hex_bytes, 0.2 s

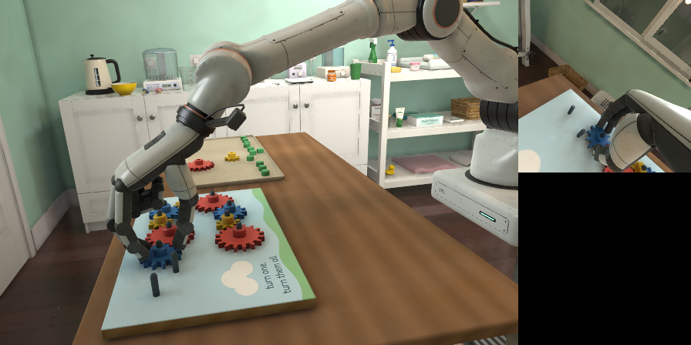R -176 300 568, 0 100 -2, -95 0 -32, 35, tips 21 37 176, 34 95 178, 9 92 178, -14 57 89, -31 56 80. Base. Camera 348, -2 31 95, 100 5 0

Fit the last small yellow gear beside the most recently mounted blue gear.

7E17F473E800800800C7B7FE82B7FF8008008008007F48008047ED8248087FA819800800800
